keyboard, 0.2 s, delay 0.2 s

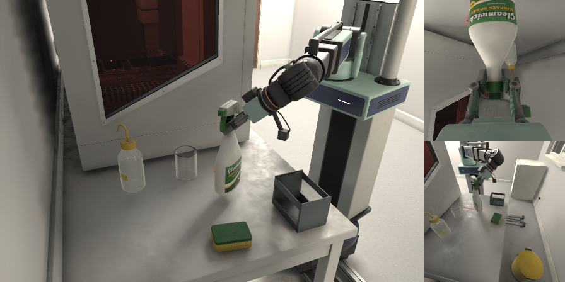R 50 406 822, -64 68 36, -49 0 -87, 31. Camera 646, 0 48 88, 100 0 0

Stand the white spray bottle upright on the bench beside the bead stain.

> d29 f8 w26 q2 x30
